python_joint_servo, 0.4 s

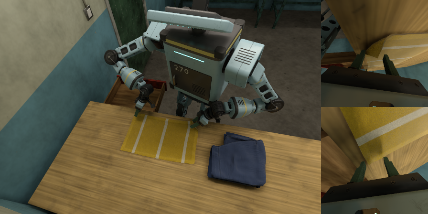R joints 69 55 -112 130 20 -84 -12, 309 -279 841, 42 -24 -87, 89 31 35, 52. L joints -18 39 -36 139 16 -55 150, 182 98 842, 36 -54 -77, 93 25 26, 52. Torso joints 520. Base. Camera 758 364 1893, -44 -41 -80, -58 81 -10
right.servo_j([1.196, 0.957, -1.955, 2.272, 0.348, -1.468, -0.212])
right.gripper.move(0.052)
left.servo_j([-0.320, 0.672, -0.637, 2.420, 0.278, -0.961, 2.611])
left.gripper.move(0.052)
torso.move(0.520)
base.move(0.000, 0.000, 0.000)

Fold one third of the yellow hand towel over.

right.servo_j([1.282, 0.982, -1.937, 2.327, 0.530, -1.487, -0.279])
right.gripper.move(0.062)
left.servo_j([-0.211, 0.652, -0.628, 2.482, 0.396, -1.224, 2.661])
left.gripper.move(0.060)
